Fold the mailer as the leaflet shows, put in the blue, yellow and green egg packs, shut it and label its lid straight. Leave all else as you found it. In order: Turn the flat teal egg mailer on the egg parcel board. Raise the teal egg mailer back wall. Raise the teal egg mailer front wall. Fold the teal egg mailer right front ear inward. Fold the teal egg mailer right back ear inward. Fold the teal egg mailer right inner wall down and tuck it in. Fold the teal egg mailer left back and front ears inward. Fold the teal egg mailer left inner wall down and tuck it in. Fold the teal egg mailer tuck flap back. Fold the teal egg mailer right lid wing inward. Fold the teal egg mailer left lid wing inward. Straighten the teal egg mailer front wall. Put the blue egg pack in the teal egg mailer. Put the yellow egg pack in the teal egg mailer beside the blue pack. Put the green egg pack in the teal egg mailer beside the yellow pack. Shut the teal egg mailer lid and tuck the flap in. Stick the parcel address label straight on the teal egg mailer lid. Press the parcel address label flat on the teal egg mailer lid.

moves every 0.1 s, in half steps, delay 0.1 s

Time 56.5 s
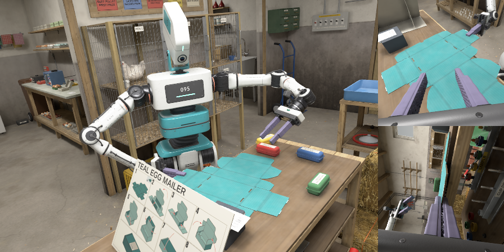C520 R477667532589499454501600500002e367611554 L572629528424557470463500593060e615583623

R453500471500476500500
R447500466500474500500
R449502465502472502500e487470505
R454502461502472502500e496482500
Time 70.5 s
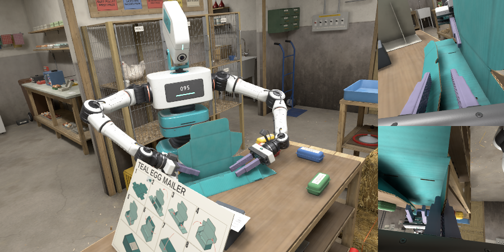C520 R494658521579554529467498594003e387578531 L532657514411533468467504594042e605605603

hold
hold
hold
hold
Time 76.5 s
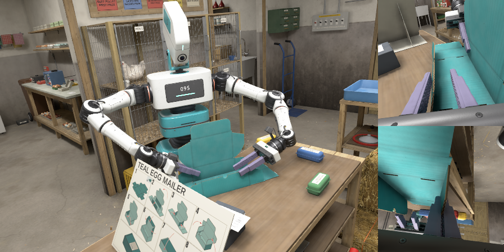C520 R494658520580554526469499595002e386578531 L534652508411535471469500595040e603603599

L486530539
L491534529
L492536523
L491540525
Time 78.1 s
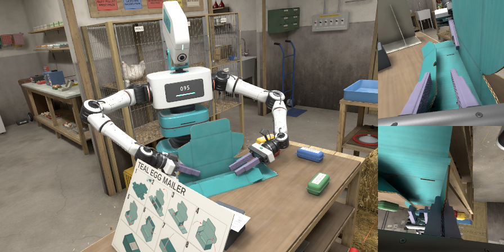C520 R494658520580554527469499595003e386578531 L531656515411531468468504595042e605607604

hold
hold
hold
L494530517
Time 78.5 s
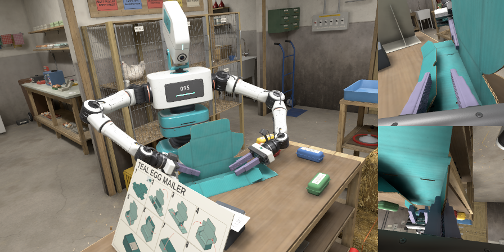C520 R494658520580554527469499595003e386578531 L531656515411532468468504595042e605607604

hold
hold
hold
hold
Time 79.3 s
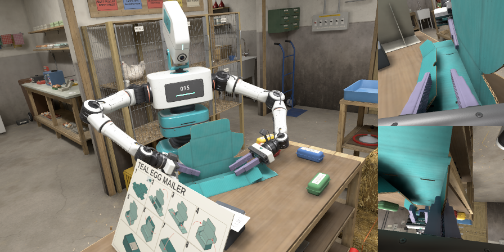C520 R494658520580554527469499595003e386578531 L531657515411532469468503595042e605607604

hold
hold
hold
hold
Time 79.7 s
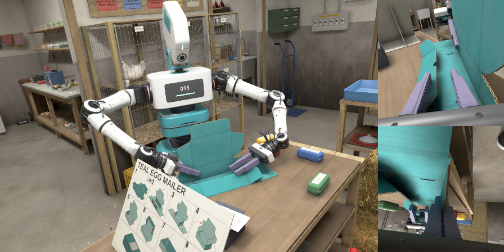C520 R494658520580554527469499595003e386578531 L531657515411532469468503595042e605607604

hold
hold
hold
hold
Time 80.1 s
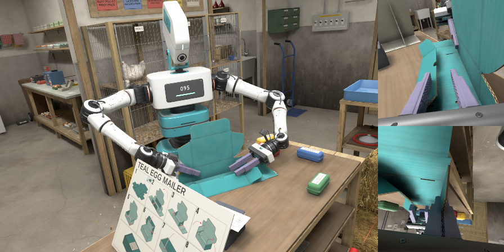C520 R494658520580554527469499595003e386578531 L531657515411532469468503595041e605607604

hold
hold
hold
hold
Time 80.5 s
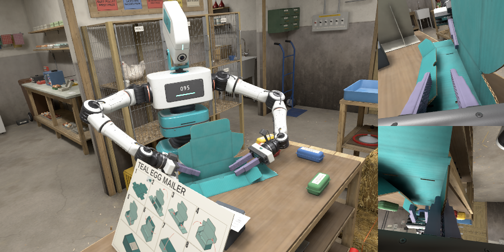C520 R494658520580554527469499595003e386578531 L531657515411532469468503595041e605607604

L500502498
L508480483
L522468464
L539470454
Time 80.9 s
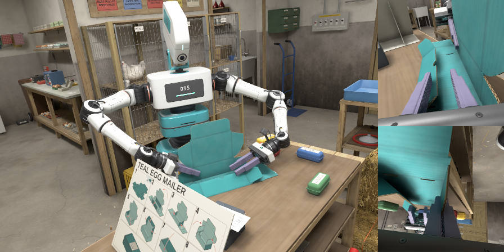C520 R494658520580554527469499595003e386578531 L532654513410534471470501595040e604605601

L555482457
L566492467500500500530
L572498481500500498500
L575504494502500496500
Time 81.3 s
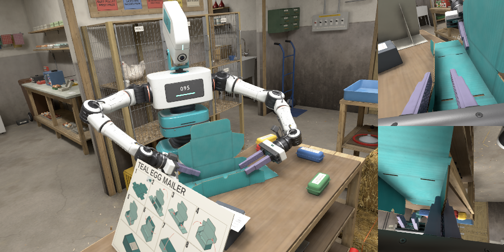C520 R494658520580554526470499595003e386578531 L545650505410534472470500595040e601603594

L582508508503500492500e503484494
L586510523503498488540
L576510544505488488540
L554510566505480488537
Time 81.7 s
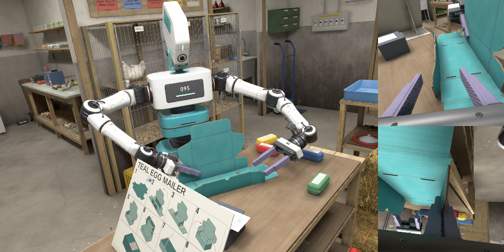C520 R494658520580554526470499595002e386578531 L563652508413541471469500595102e605600599

L528508579505476490500
L510504581505472492500
L502504583505470492500
L499502584503472494500
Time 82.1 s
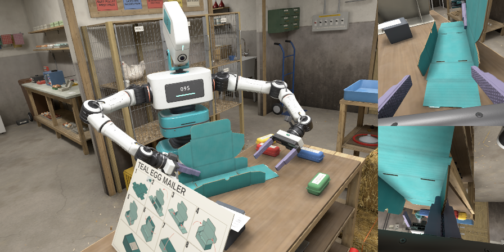C520 R494658520580554526470499595002e386578531 L569653525424548456450499587128e614592628

L499502570502478496500
L499502550502484496500
L499502526502492498500
hold
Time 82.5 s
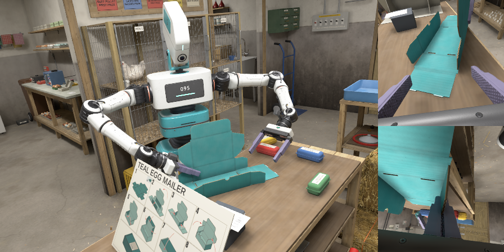C520 R494658520580554526470499595002e386578531 L569653539434552445436501577128e615586644

hold
L498500498
hold
L494506495
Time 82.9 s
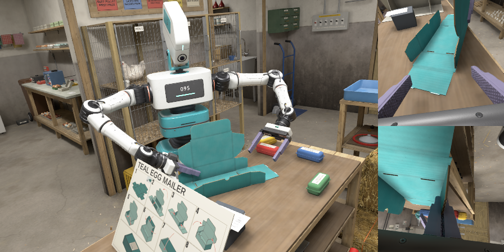C520 R494658520580554526470499595002e386578531 L569653539434552446436500577128e615586644

L482518484
L468528475
L459528466
L456526459500498502500
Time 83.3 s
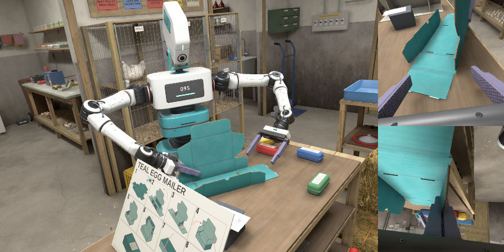C520 R494658520580554526470499595002e386578531 L564657535434552446437500577128e615590638

L454522455e499516452
L465516452e497516449
L487506446496500504500e495522455
L505504446493500507500
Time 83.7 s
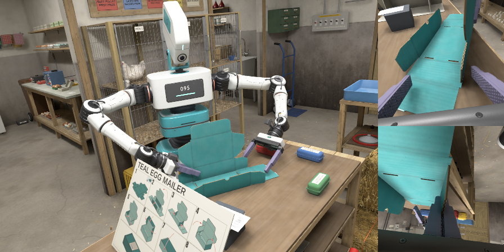C520 R494658520580554525470499595002e386578531 L555661525433550445436500577128e614594627

L514500443493500509500
L512500445493502507500
L502500458493512505500
L491502471498522504500
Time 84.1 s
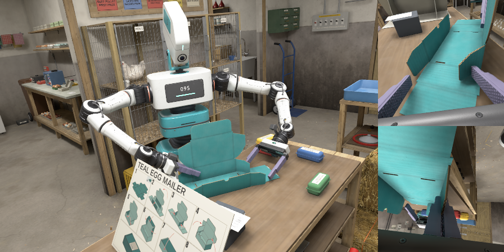C520 R494658519581554524472500596003e386578531 L557661514429543445439500579128e611601617

L484502480500528500500
L483500490500530498460
L487500509500526500460
L492502523500520500460
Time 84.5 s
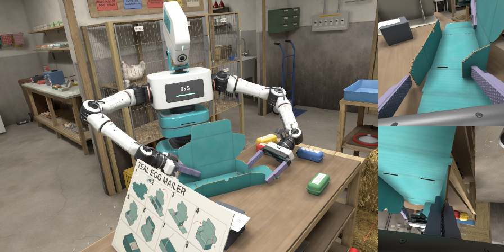C520 R494658519580554524471500596003e386578531 L554661511418542461457500590128e607603606

L493504531500518500500
L491504533500516500500
L485502529500510500460
L482500520500504500474
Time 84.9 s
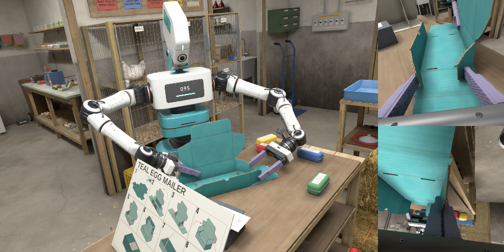C520 R494658519580554525470500595002e386578531 L552662518414542472469500595078e607604606

hold
L496502502500500500497
L498502500500500500490
L500500500500500500494
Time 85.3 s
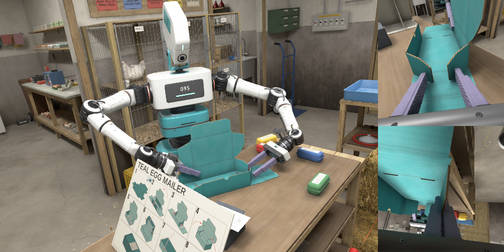C520 R494658519580554525470500595002e386578531 L551662520414542472469500595060e607603607

L498500498
L486500495
L473500489500500500513
L461500486
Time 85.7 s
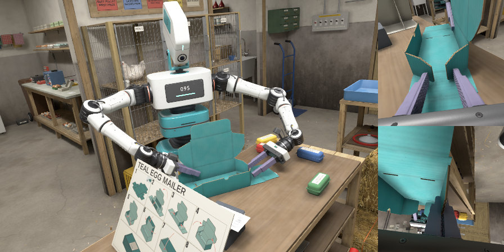C520 R494658519580554525471500596002e386578531 L549662519414542472470500595064e607604606

L457502484500500500526e494496483
L455502483e492498479
L455500483500500500512
L451498483
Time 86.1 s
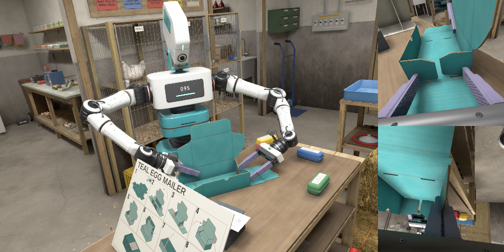C520 R494658519580554524471500596002e386578531 L542662517414542472469500595092e606603604

L451500483502502502505
L469502487
L486502495500500500500
hold
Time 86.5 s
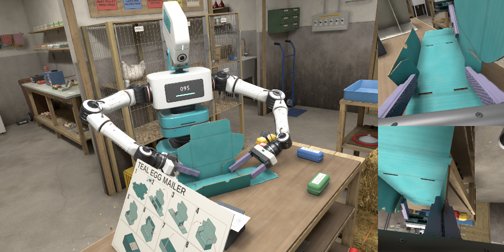C520 R494658519580554525471500596003e386578531 L534662513414542473470500595103e604604600

hold
hold
L517498508500500500460
L537494516500500500490
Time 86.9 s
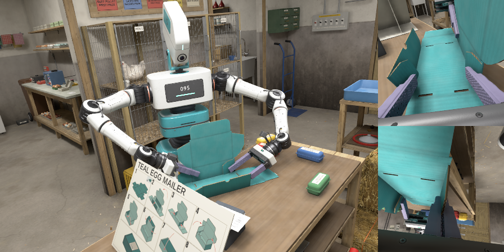C520 R494658519580554525471500596002e386578531 L534662513414542473470500595103e604604601

L556492520500500500490
L563490514500498500460
L571488497500496500460
L573490477500492500460
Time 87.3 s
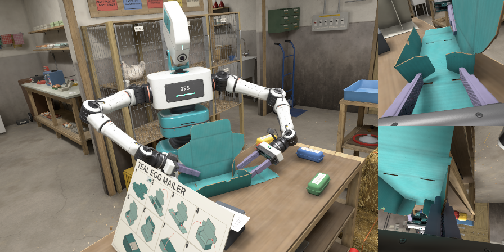C520 R494658519580555525470500596002e386578531 L546660517414542472469500595082e607602605

L555496451500486500460
L535502429500482500460
L528504418500480500460
L524506418500478500464e476504457
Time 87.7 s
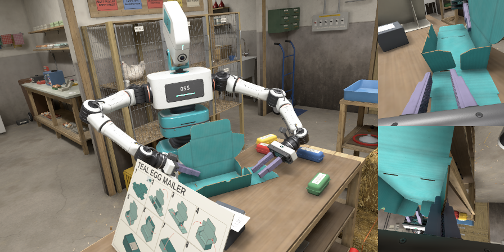C520 R494658519580555525470500596002e386578531 L556659507417542464461500592036e604603601

L508506422500478500500
L489506431500482500500
L461504448500490500500
L443502470
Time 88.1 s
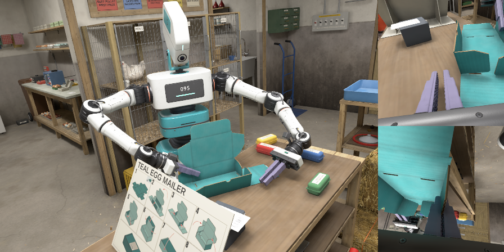C520 R494658519580555525470500596002e386578531 L558660491422542453448499585001e599605592

L442502500
L457500526
L474500540
L484498539
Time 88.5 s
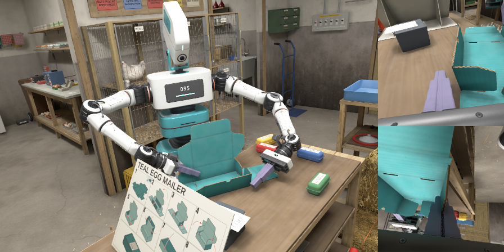C520 R494658519580555525470500596002e386578531 L546660490423542451446500584000e599605593

L492500523500500500500
hold
hold
hold
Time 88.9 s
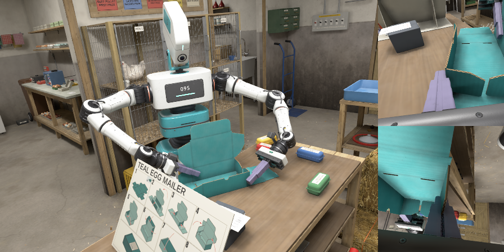C520 R494658519580555525470500595002e386578531 L544660495424542451446500584000e603605598

L521496506
L547490515502500500500
L572484525510494503500
R500506500500500498500 L577484534522488504500e527462535
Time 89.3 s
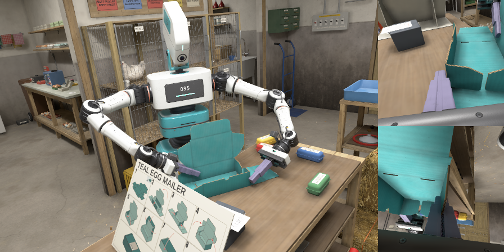C520 R494658519580555525470500595002e386578531 L549659496424543451446499584000e604604600

R498506500 L566486543537480508500
R498506500502500496500 L553490548551472511500
R498504500 L549494553559468514500
R498504500500500496500 L549492555563466514500
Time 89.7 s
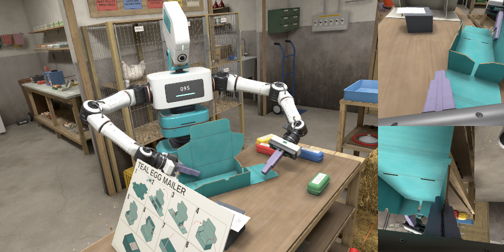C520 R494658519581553526470499595002e385579531 L565655507429553453433471568000e611592610

R498504500500500496500 L549492555563466514500
R498504500502500496500 L549492553563466512500
R498504500502500496500 L549494555565466513500
R498504500503500494500 L549494553563466514500
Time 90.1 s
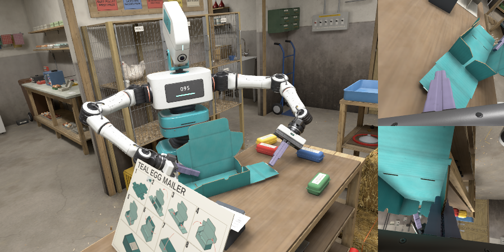C520 R494657519582552526470500595002e385580532 L575654518434565462425443533000e613585614

L543494549557468514500e502474498
R498504500503502494500 L536498542547474511500
R496502500503500488500 L523520527533482507500
R494502499506500484500 L511546515522490504500
